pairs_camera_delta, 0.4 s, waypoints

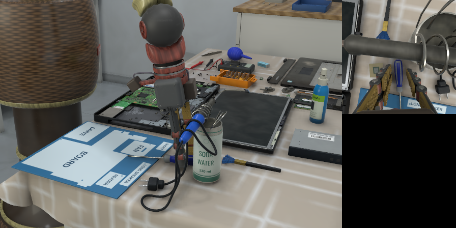R 28 85 912, 16 92 35, -21 38 -90, 36. Base. Camera 457, 1 -92 -39

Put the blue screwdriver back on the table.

position x=-1 y=+0 z=+1 rotation rx=-0.2 ry=+0.5 rz=+0.5 grip=-22 | base forward=+0 left=+1 turn_left=+0.0
